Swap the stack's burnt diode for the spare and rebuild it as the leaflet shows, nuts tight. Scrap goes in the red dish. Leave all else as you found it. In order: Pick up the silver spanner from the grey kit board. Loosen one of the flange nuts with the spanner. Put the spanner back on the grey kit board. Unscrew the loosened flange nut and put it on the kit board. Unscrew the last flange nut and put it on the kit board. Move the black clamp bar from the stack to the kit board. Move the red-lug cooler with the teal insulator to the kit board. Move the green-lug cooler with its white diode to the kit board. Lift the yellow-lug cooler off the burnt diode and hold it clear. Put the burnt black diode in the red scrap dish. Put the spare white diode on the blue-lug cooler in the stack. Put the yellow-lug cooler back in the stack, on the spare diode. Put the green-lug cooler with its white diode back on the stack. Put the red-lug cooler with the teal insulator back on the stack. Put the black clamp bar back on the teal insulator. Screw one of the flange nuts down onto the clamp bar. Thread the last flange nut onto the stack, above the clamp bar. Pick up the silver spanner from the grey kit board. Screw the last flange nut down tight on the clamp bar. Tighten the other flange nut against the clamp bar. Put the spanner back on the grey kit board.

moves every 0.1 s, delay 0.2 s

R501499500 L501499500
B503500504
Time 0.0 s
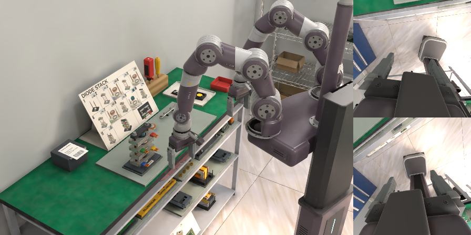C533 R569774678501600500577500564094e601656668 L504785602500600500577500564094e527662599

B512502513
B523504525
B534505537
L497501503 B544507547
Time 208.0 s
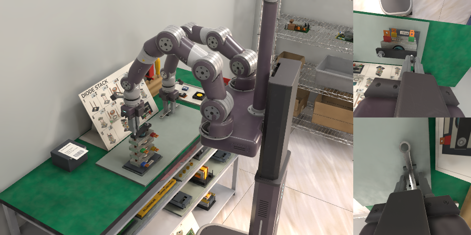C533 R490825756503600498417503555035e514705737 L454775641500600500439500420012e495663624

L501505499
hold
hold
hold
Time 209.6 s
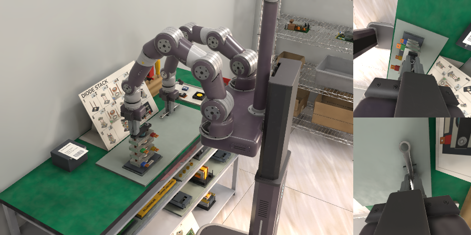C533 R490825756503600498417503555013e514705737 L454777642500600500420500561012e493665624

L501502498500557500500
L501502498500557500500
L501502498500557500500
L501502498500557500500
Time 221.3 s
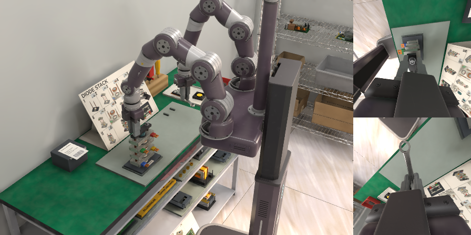C533 R509779713500600500411500454013e536657704 L454778641500600500422500562023e493665625

L501499499500446500500
L501500500500450500500
L501500500500468500500
hold
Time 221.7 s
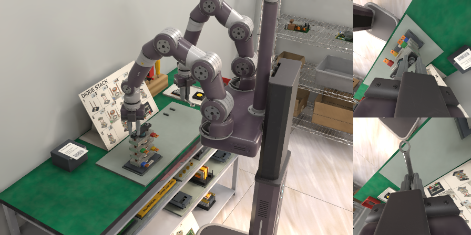C533 R509779713500600500411500454013e536657704 L454778641500600500401500487023e493665624

hold
hold
L501499499500500500477
hold
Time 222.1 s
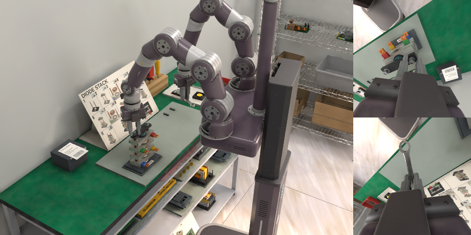C533 R509779713500600500411500454013e536657704 L454778641500600500405501468023e493665624

hold
hold
L501499500500512501500
L501499500500534500500
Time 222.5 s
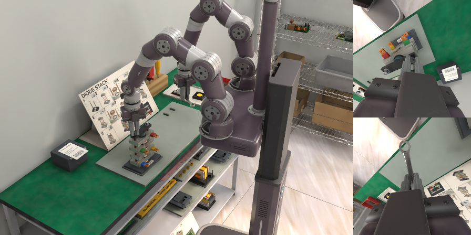C533 R509779713500600500411500454013e536657704 L454778641500600500405501468012e493665624

L501499500500549500500
L501499500500553500500
L501499500500554500500
L502499499501554500500
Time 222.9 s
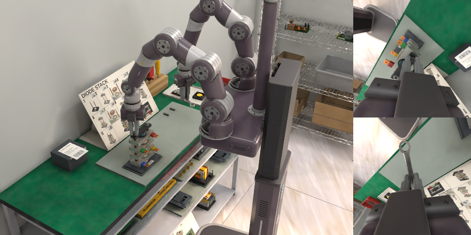C533 R509779713500600500411501454013e536657704 L454778641500600500404500529012e493665625

L502499499501554500500
L502499499500554500500
L502499499500554500500
L502499499500555500500
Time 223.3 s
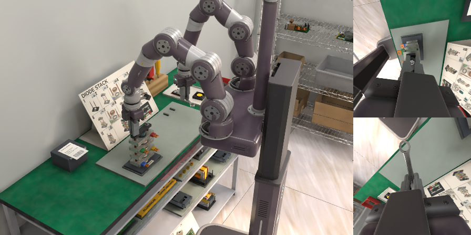C533 R509779713500600500411501454013e536657704 L454778641500600500455500589012e493665624

L502499499500555500500
L503499498500554500500
L503499498500554500500
L502499498500554500500
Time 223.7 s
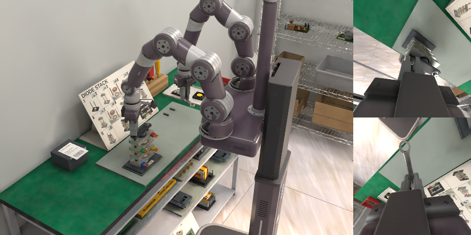C533 R509779713500600500411500454013e536657704 L454778642500600500533500594012e493665624

L502499498500554500500
L502499498500554500500
L502499497500554500500
L502499497500554500500
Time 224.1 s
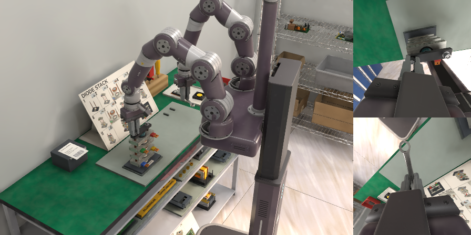C533 R509779713500600500411500454013e536657704 L454778642500600500591500542012e493665625

L502499497500555500500
L501499497500555500500
L501499497500554500500
L501499497500554500500
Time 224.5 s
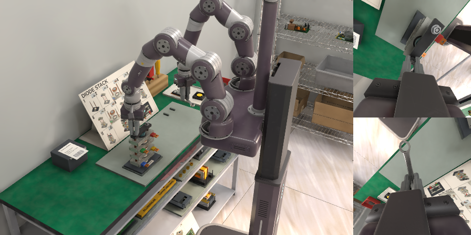C533 R509779713500600500411500454013e536657704 L454778642500600500593500463012e493665625

L501499497500554500500
L500499498500554500500
L500499498500554500500
L500499498501554500500
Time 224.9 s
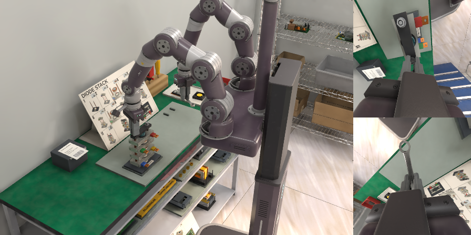C533 R509779713500600500411500454013e536657704 L454778642500600500538500407012e493666625

L500499498501543500500
L500499498500521501500
L500499498500506501500
hold
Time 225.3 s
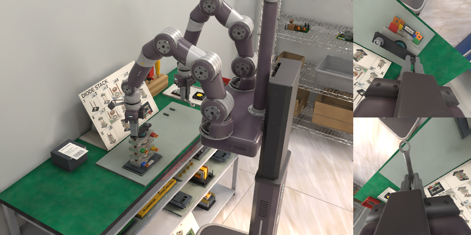C533 R509779713500600500411500454013e536657704 L454778641500600500480500402012e493666625

hold
L500499499500499500511
hold
hold
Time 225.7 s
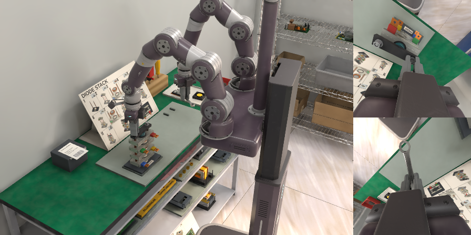C533 R509779713500600500411500454013e536657704 L454778641500600500479500402023e493666625

hold
L501499499500488501500
L501499500500466501500
L501499500500451500500
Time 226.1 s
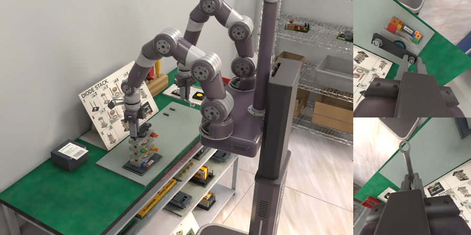C533 R509779713500600500411500454013e536657704 L454778641500600500486500401023e493665625

L501499500500447500500
L501499499500446500500
L501499499500445500500
L501499500500445500500
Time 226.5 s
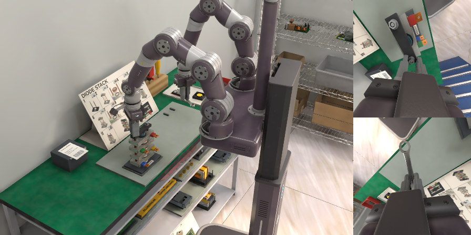C533 R509779713500600500411500454013e536657704 L454778641500600500558500419023e493665624

L501500500499446500500
L501500500499446500500
L501499500500446500500
L501499499500446500500
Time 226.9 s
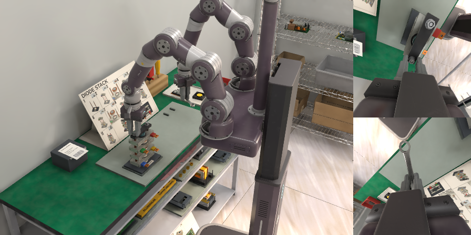C533 R509779713500600500411500454013e536657704 L454778641500600500599500486023e493666625

L501499499500446500500
L501499500500446500500
L501499500500446500500
L501499500500446500500
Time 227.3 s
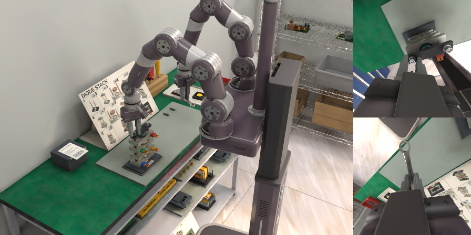C533 R509779713500600500411500454013e536657704 L454778641500600500579500561023e493665625

L501499499500445500500
L501499499500445500500
L501499500500446500500
L501499500500446500500
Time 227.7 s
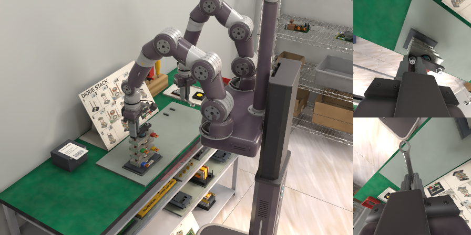C533 R509779713500600500411500454013e536657704 L454778641500600500510500600023e493665624

L501499500500446500500
L501499499500446500500
L501500499500446500500
L501500500499446500500
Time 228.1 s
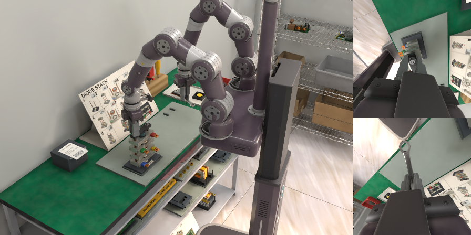C533 R509779713500600500411500454013e536657704 L454778641500600500436500576023e493665624

L501499500499446500500
L501499500500445500500
L501499500500445501500
L501499499500458501500
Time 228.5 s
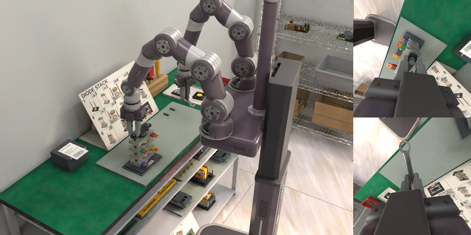C533 R509779713500600500411500454013e536657704 L454778641501600500400501506023e492666625

L502499499500480500500
L501499500500495500500
hold
L501499500
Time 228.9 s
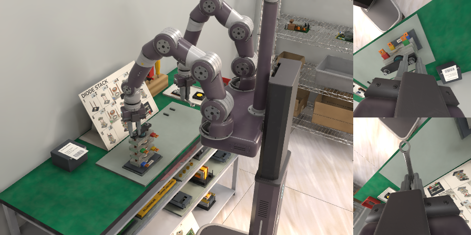C533 R509779713500600500411500454013e536657704 L454778641500600500405500468023e493665625

L501499499500500500477
hold
L501499500
hold
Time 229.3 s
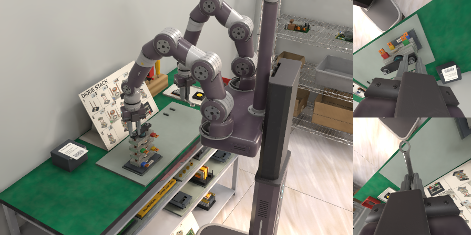C533 R509779713500600500411500454013e536657704 L454778641500600500405500468012e493665625

L501499500500512500500
L501499500500533500500
L501500500501548500500
L501500500501553500500
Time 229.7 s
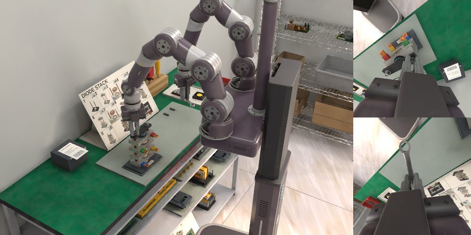C533 R509779713500600500411501454013e536657704 L454778641500600500401500489012e493665625

L501500500501553500500
L502500500500554500500
L502500500500554500500
L502500499500554499500
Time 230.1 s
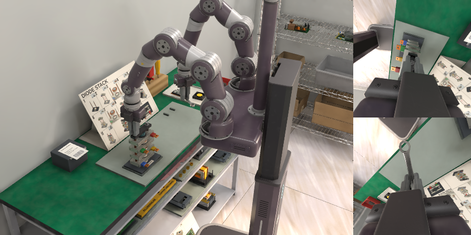C533 R509779713500600500411501454013e536657704 L454778641500600500422500563012e493665625

L502500499500553499500
L503500499500553499500
L503500499500554500500
L503500499500554500500
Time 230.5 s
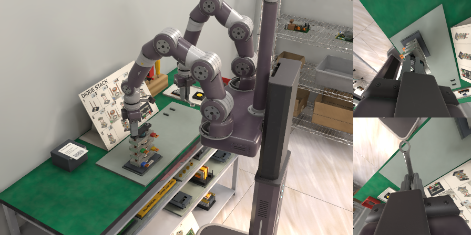C533 R509779713500600500411500454013e536657704 L454778642500600500490500599012e493666625

L503500498500554499500
L503500498500554499500
L503500498500554499500
L502500498500554499500
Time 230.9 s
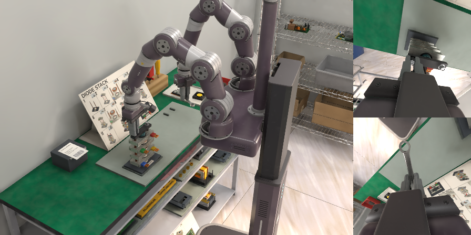C533 R509779713500600500411500454013e536657704 L454778642499600500564500577012e493665625

L502500497500554499500
L502500497500554500500
L502500497500554500500
L501500497500554500500
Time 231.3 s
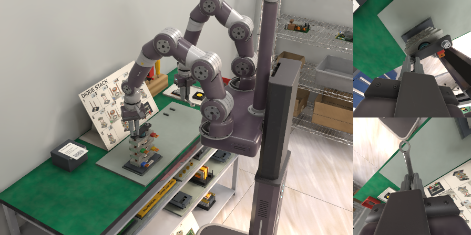C533 R509779713500600500411500454013e536657704 L454778642500600500600500509012e493666625

L501500497500554500500
L501500497500554500500
L501500497500555500500
L500500497500555500500
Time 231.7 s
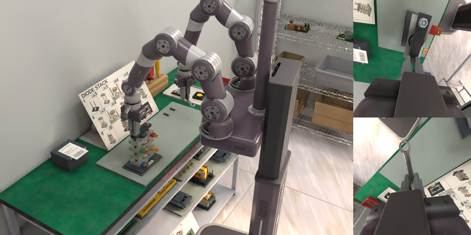C533 R509779713500600500411500454013e536657704 L454778642500600500576500435012e493666625

L500500498500543500500
L500500498500521500500
hold
hold
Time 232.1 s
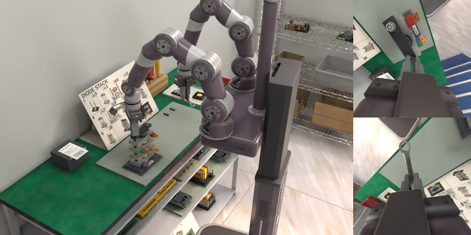C533 R509779713500600500411500454013e536657704 L454778642500600500529500404013e492666625

L501500498500511501500
L501500498500522501500
L501500498500532500500
L501500498500536500500
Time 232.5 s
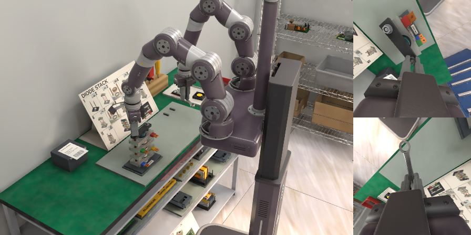C533 R509779713500600500411500454013e536657704 L454778642499600501515501401014e493665624

L501500498500525500500
hold
hold
hold
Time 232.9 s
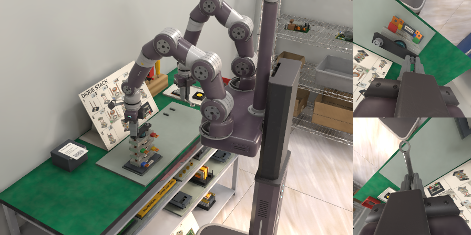C533 R509779713500600500411500454013e536657704 L454778642500600501480501402014e493666624

L501500498499500500512
hold
hold
L501499500
hold
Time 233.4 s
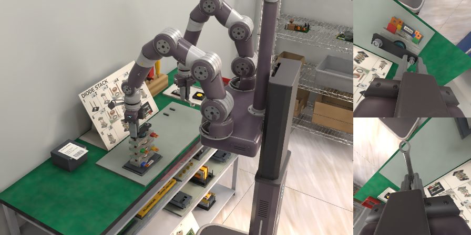C533 R509779713500600500411500454013e536657704 L454779641500600500480500402026e492666625

hold
L501496500500492500500
L501492499500477500500
L501487499500462500500
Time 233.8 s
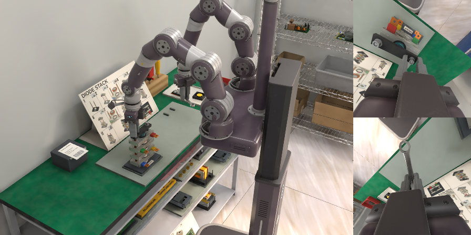C533 R509779713500600500411500454013e536657704 L454779641500600500481500402026e493665625

L501484500500451500500
L502484502500445500500
L503485503500444500500
L505488505499443500500
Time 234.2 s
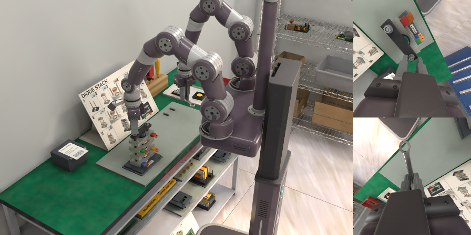C533 R509779713500600500411501454013e536657704 L454773641500600500540500408026e496662623

L506491508499443500500
L507493510500444500500
L508494511500444500500
L509495511500443500500
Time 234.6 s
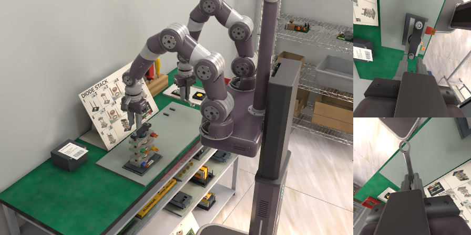C533 R509779713500600500411501454013e536657704 L456769644499600500595500469026e499660624

L509496512500443500500
L509498512500448500500
L508499511500457500500
L507499510500458500500
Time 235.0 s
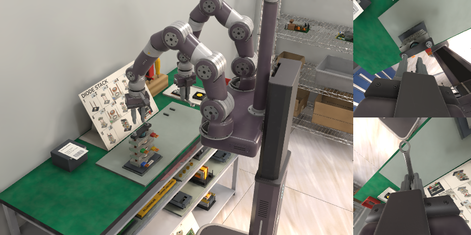C533 R509779713500600500411501454013e536657704 L459767649499600499587501549026e501659626

L508500512501452500500
L509501512501446500500
L509502512500444500500
L508503511500443500500
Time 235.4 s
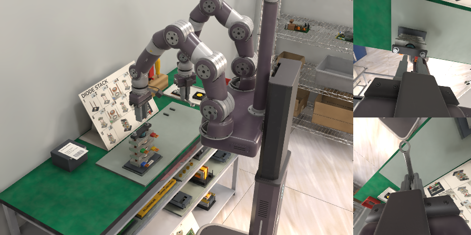C533 R509779713500600500411501454013e536657704 L462767655500600500537500593026e502659629

L507505509500443500500
L506508507500444500500
L505510505500444500500
L504512503501443500500
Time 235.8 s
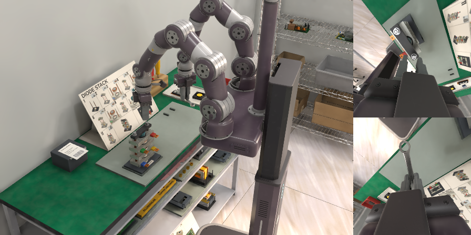C533 R509779713500600500411500454013e536657704 L465769659500600499455501589026e502661632

L502515501501443501500
L501515499500449501500
L501512499500458500500
L501508499500472500500
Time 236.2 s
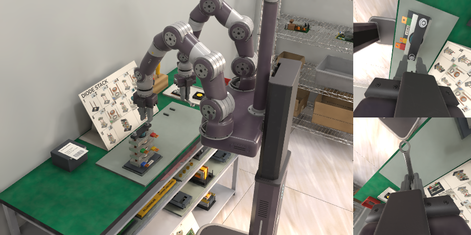C533 R509779713500600500411500454013e536657704 L466775660500600500404500527026e500664634

L501503499500487500500
hold
hold
hold
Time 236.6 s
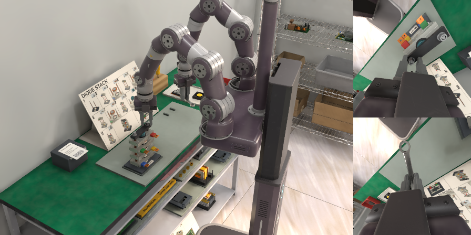C533 R509779713500600500411500454013e536657704 L466778660501600500400501493026e499665635

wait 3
L501499500500500501475
hold
L501500499500500500500
hold
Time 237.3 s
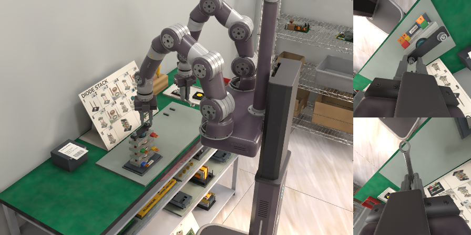C533 R509779713500600500411500454013e536657704 L466778660500600500400500493012e499665635

L500500499500512500500
L500500499500532500500
L500500499500546500500
L501500499500551500500
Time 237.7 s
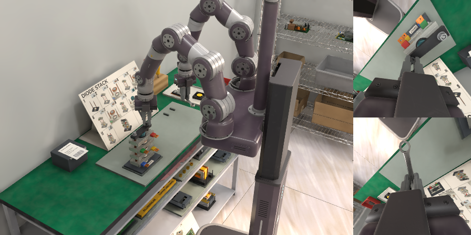C533 R509779713500600500411500454013e536658704 L466778660500600500400500506012e499665635

L501500499500552499500
L501500499500552499500
L501500499500552499500
L501500499500552500500
